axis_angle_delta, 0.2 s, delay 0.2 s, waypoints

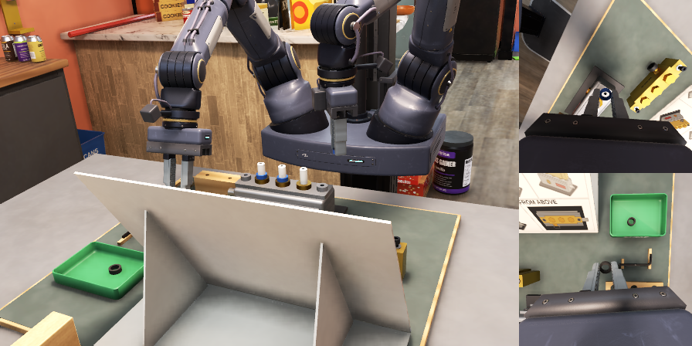R 670 -128 125, 34 3 -94, 9 -100 0, 21. L 483 120 174, 0 0 -100, 86 52 0, 21. Base. Camera 1363 422 542, -80 -43 -41, -44 89 -8

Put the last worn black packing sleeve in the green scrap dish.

right position: 7.1 -7.9 -2.3; rotation: 0.09 -0.98 -0.18 5.6; gripper: 0.0
left position: 1.7 -5.6 0.2; rotation: -0.01 0.00 -1.00 25.2; gripper: 0.0
base: 0.0 0.0 0.0
